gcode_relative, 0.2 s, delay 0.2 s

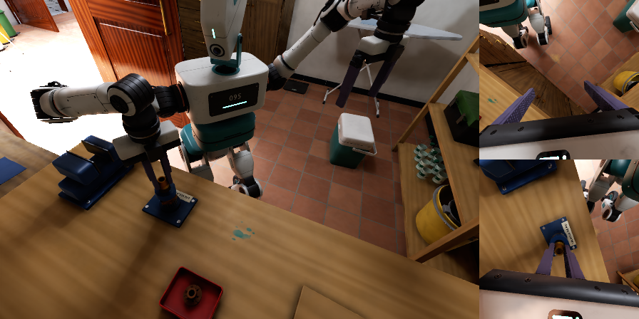R 376 -334 126, 0 0 -100, -13 99 0, 24. L 435 262 266, 0 0 -100, 0 100 0, 128. Base. Camera 784 -338 606, -59 35 -73, 47 88 4

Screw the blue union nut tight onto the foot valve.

T1 G91 G1 X-0.1 Y0.0 Z-0.4 A0.0 B0.0 C0.0 S74.5
